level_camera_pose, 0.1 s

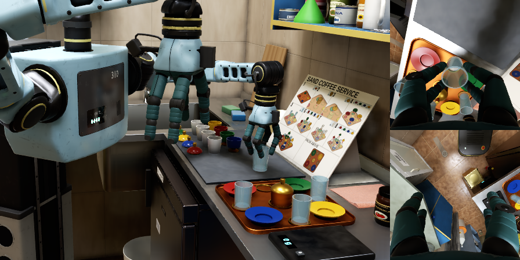R -19 191 731, 0 100 0, 37 0 93, 112, tips 19 -66 131, 19 66 131, -19 66 131, -19 -66 131. L 202 413 1304, -1 100 0, 74 0 67, 28, tips 19 22 131, 19 -22 131, -19 -21 131, -19 20 131. Base. Camera 526, 1 27 96, 100 -3 0
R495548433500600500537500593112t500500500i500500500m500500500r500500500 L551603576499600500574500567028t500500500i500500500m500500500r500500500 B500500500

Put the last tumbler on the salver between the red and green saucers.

L554611570500600500574500567013t500493498i500514496m500512496r500487496
